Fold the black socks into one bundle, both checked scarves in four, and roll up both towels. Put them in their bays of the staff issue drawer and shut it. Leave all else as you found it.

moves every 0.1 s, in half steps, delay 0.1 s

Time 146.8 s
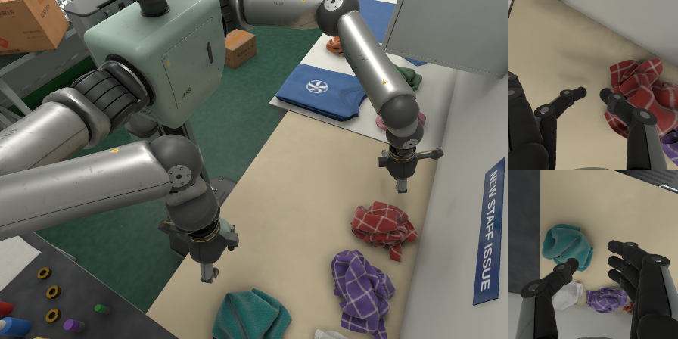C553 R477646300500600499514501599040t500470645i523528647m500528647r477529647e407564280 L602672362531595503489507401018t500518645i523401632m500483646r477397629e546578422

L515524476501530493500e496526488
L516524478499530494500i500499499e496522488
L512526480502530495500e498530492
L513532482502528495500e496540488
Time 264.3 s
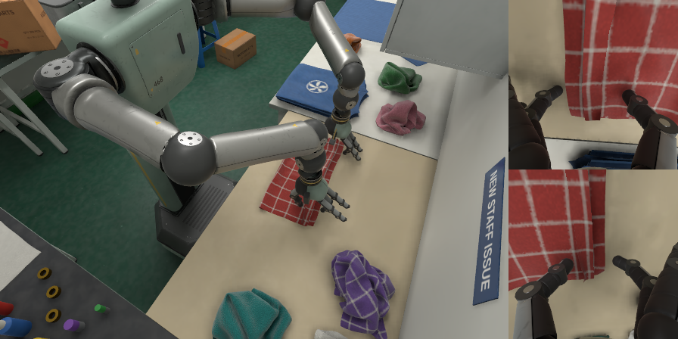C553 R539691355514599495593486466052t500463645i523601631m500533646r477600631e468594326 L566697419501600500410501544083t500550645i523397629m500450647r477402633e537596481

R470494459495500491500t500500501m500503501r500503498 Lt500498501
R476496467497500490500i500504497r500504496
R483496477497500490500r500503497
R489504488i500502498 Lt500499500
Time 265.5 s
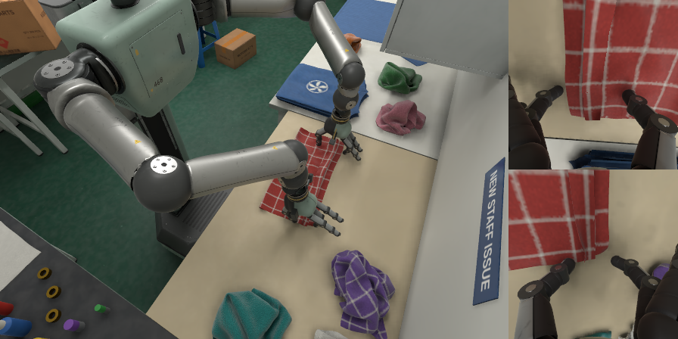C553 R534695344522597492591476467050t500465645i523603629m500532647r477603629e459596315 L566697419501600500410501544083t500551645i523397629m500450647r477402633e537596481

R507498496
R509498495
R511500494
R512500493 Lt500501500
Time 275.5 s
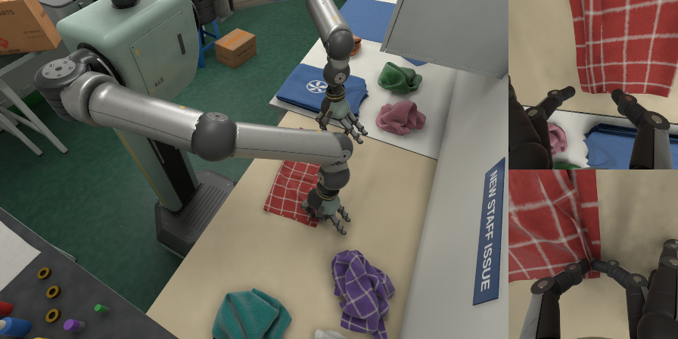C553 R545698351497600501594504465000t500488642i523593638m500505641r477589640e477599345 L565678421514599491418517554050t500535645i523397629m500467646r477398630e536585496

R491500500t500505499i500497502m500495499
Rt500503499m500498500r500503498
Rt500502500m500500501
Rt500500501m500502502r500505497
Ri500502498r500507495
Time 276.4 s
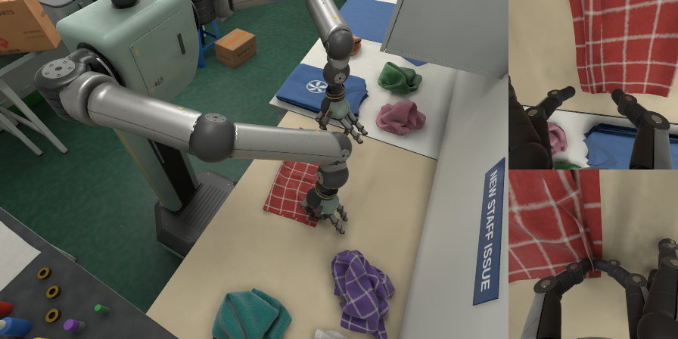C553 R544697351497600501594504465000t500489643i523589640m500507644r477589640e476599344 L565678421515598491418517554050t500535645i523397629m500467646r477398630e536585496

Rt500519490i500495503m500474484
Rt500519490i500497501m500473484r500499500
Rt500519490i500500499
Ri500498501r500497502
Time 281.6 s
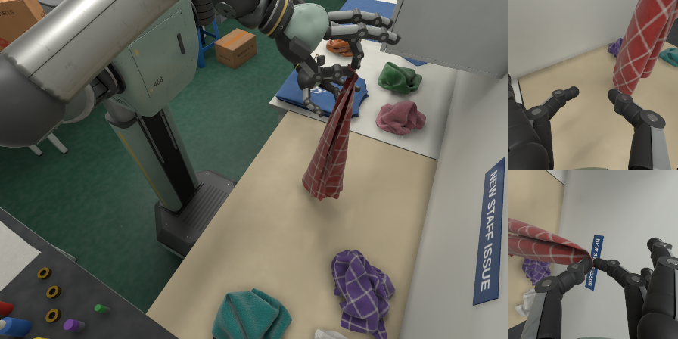C553 R542571362583555500555417499000t500490643i523578645m500507644r477577645e432546310 L552642412545541421412506454040t500530645i523398629m500472646r477400631e507595544

R496434497500496482500 L482498475489494501500
R495436496498496483500 L482498474489494501500
R495438498499496485500 L484498474489492501500e523508479
R496464500t500519490 L490496485
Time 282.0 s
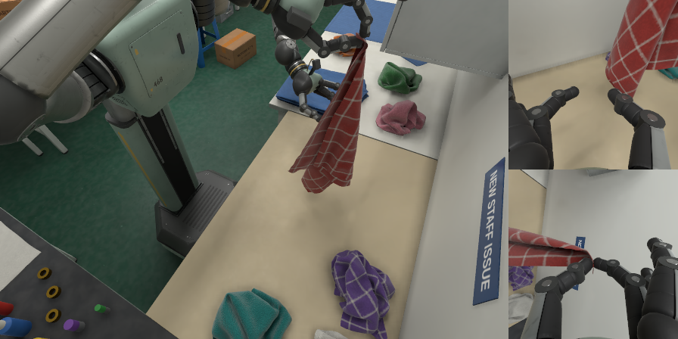C553 R542557362590544502544410501000t500490643i523578645m500507644r477577645e428544309 L549642406548536420414501449040t500530645i523398629m500472646r477400631e511598541

L495498494
R498498501
hold
hold
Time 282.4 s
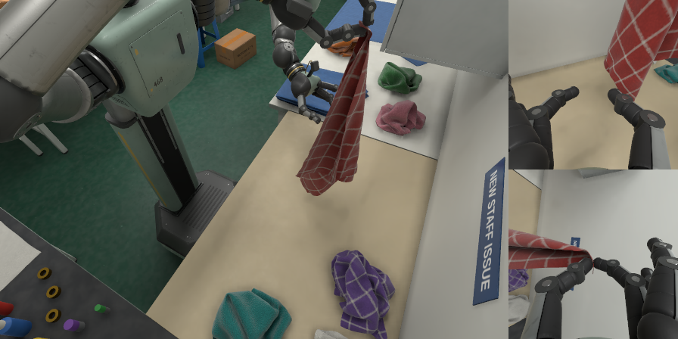C553 R542554362590543503543410502000t500491643i523578645m500507644r477577645e427543309 L548642405549534420415500447040t500530645i523398629m500472646r477400631e513598539

hold
hold
hold
hold
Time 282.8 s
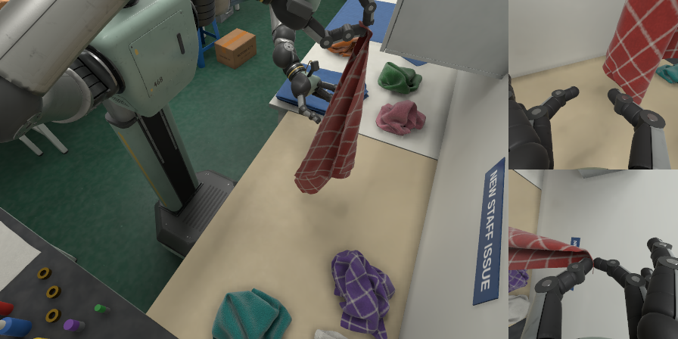C553 R542554362590543503543410502000t500491643i523578645m500507644r477577645e427543309 L548642405549534420415500447040t500530645i523398629m500472646r477400631e513598539

hold
hold
hold
hold
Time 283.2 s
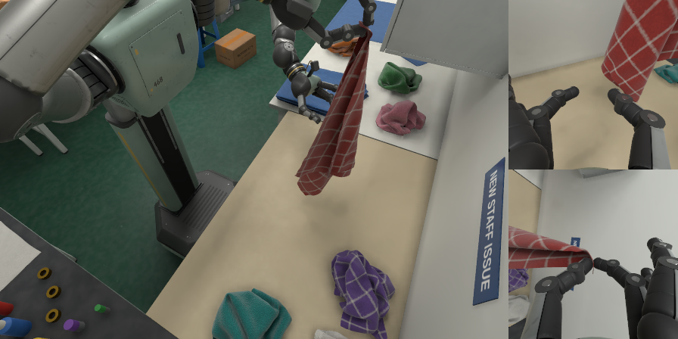C553 R542554362590543503543410502000t500491643i523578645m500507644r477577645e427543309 L548642405549534420415500447040t500530645i523398629m500472646r477400631e513598539

hold
hold
hold
hold
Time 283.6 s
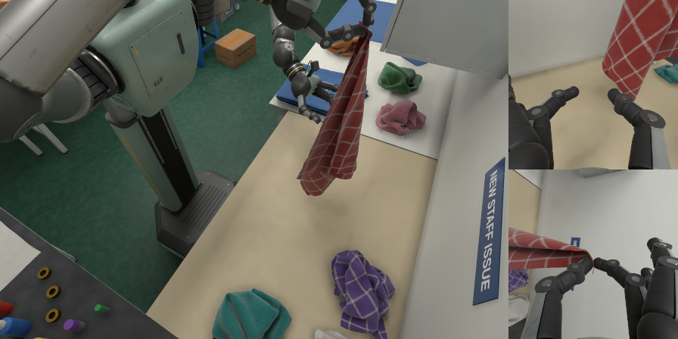C553 R542554362590543503543410502000t500491643i523578645m500507644r477577645e427543309 L548642405549534420415500447040t500530645i523398629m500472646r477400631e513598539

hold
hold
hold
hold
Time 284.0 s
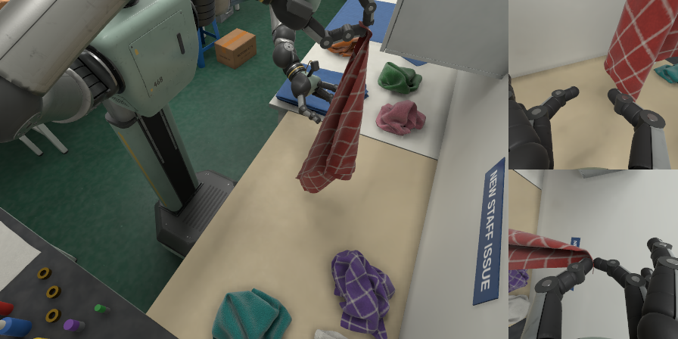C553 R542554362590543503543410502000t500491643i523578645m500507644r477577645e427543309 L548642405549534420415500447040t500530645i523398629m500472646r477400631e513598539

hold
hold
hold
hold
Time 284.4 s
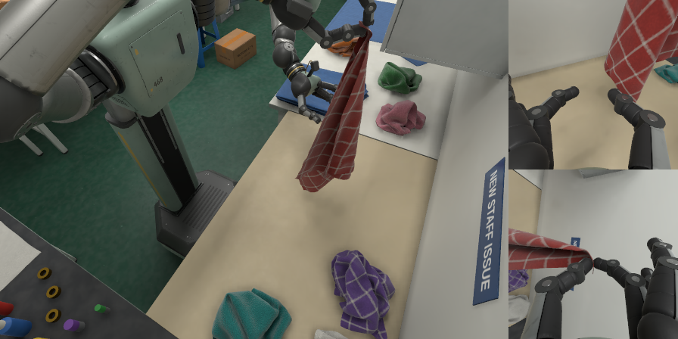C553 R542554362590543503543410502000t500491643i523578645m500507644r477577645e427543309 L548642405549534420415500447040t500530645i523398629m500472646r477400631e513598539

hold
hold
hold
hold
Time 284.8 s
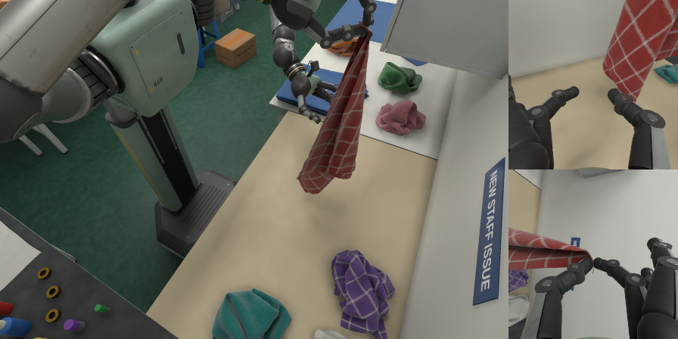C553 R542554362590543503543410502000t500491643i523578645m500507644r477577645e427543309 L548642405549534420415500447040t500530645i523398629m500472646r477400631e513598539

hold
hold
hold
hold
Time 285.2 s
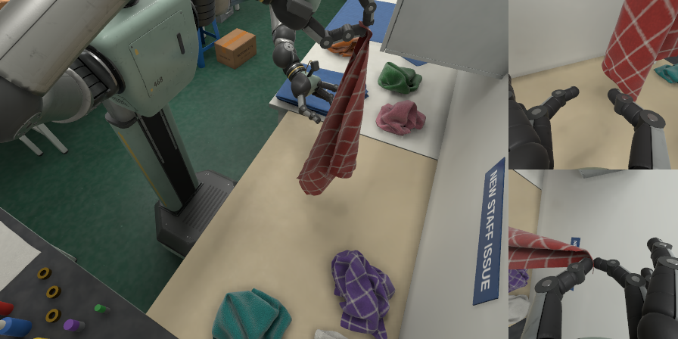C553 R542554362590543503543410502000t500491643i523578645m500507644r477577645e427543309 L548642405549534420415500447040t500530645i523398629m500472646r477400631e513598539

hold
hold
hold
hold
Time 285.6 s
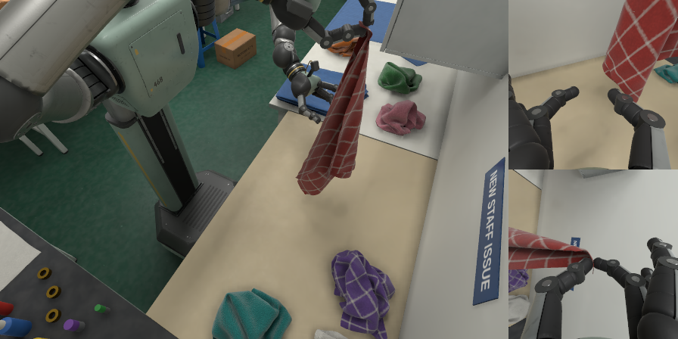C553 R542554362590543503543410502000t500491643i523578645m500507644r477577645e427543309 L548642405549534420415500447040t500530645i523398629m500472646r477400631e513598539

hold
hold
hold
hold
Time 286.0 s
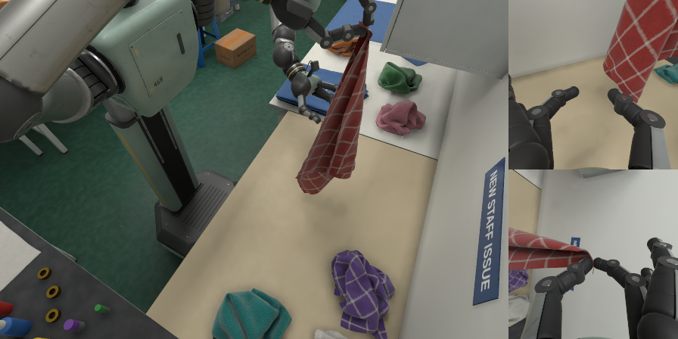C553 R542554362590543503543410502000t500491643i523578645m500507644r477577645e427543309 L548642405549534420415500447040t500530645i523398629m500472646r477400631e513598539

hold
hold
hold
hold
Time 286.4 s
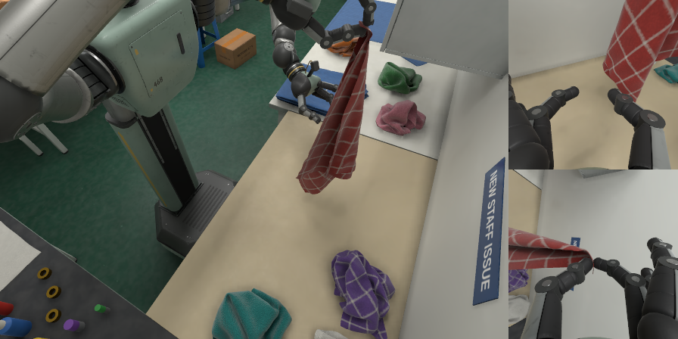C553 R542554362590543503543410502000t500491643i523578645m500507644r477577645e427543309 L548642405549534420415500447040t500530645i523398629m500472646r477400631e513598539

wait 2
R494498497500490500500
R495498494500482500500
R495500491500480500500
R496498493498478501500
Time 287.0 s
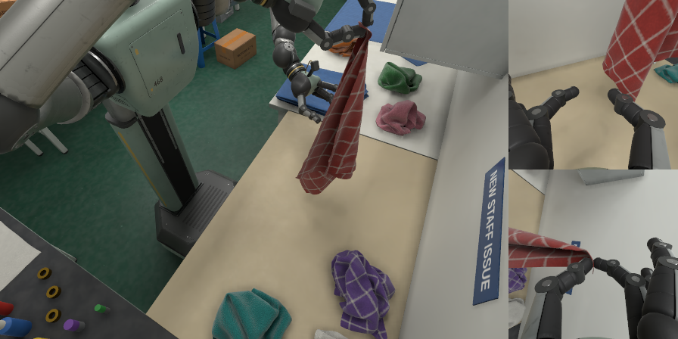C553 R542554362590543510543410505000t500491643i523578645m500507644r477577645e426546306 L548642405549534420415500447040t500530645i523398629m500472646r477400631e513598539

R495498496498478501500
R495498496500478500500
R495500496500478500500
R497498495498478501500
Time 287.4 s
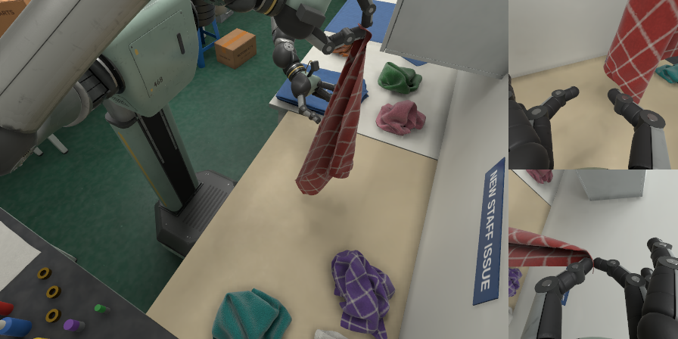C553 R542554361587544525542410513000t500491643i523578645m500507644r477577645e424551302 L548642405549534420415500447040t500530645i523398629m500472646r477400631e513598539

R497498495498478501500e495510494
R496498497500478500500
R495498496501480502500
R497498495499480503500
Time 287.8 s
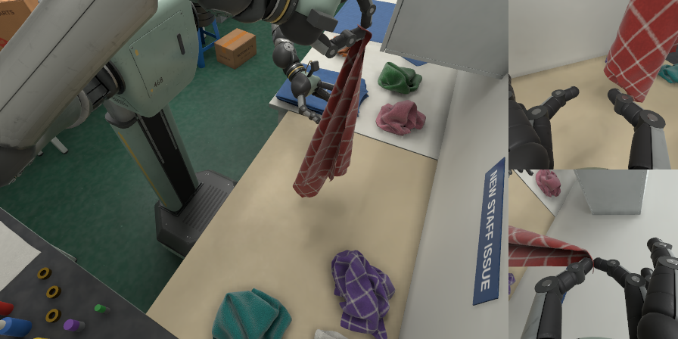C553 R541554361581544538539410520000t500491643i523578645m500507644r477577645e422554300 L548642405549534420415500447040t500530645i523398629m500472646r477400631e513598539

R498500496498478501500
R498500496498478501500
R497500495498478501500
R496498497501478502500
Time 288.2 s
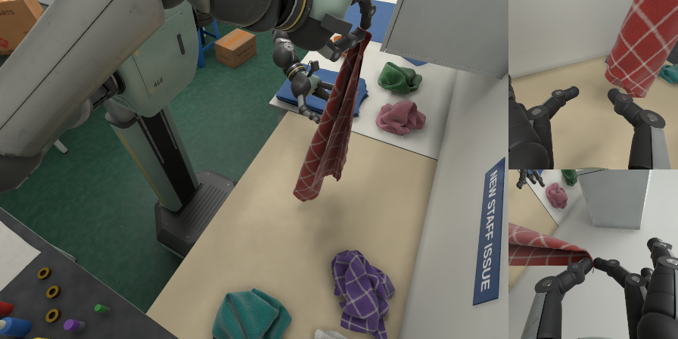C553 R541554360573546550536411528000t500491643i523578645m500507644r477577645e423556300 L548642405549534420415500447040t500530645i523398629m500472646r477400631e513598539

R496498497501480502500
R498498496498480501500
R498500496498478501500
R496500497498478501500
